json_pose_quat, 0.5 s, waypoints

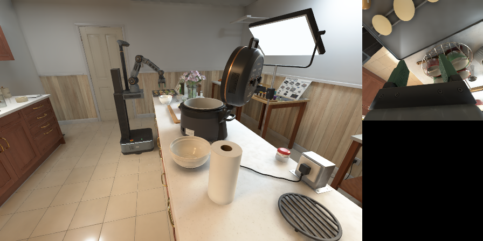R 447 -152 142, 0 -1 -100, 94 -33 1, 69. Base. Camera 204 -2320 545, 21 89 -40, 97 -24 -1
{"arm": {"position": [0.447, -0.152, 0.142], "rotation": [0.004, 0.815, 0.580, 0.000], "gripper": 0.069}, "base": [0.000, 0.000, 0.000]}

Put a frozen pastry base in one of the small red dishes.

{"arm": {"position": [0.452, -0.053, 0.084], "rotation": [-0.001, 0.722, 0.692, 0.002]}}
